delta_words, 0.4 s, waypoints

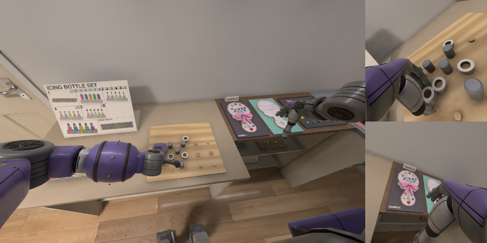R 394 368 312, 0 100 0, 34 0 94, 96, tips 15 -12 123, 21 106 124, 4 106 125, -13 107 122. L -93 582 268, 0 100 0, 9 0 -100, 43, tips 15 -18 125, 24 -75 125, 6 -75 125, -10 -40 66. Base. Camera 1429, 0 75 66, 100 0 0

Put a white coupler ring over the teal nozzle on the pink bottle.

R right 0t500500500 L down 4 near 1 close 1t500498500i500501500m500501500r500500500
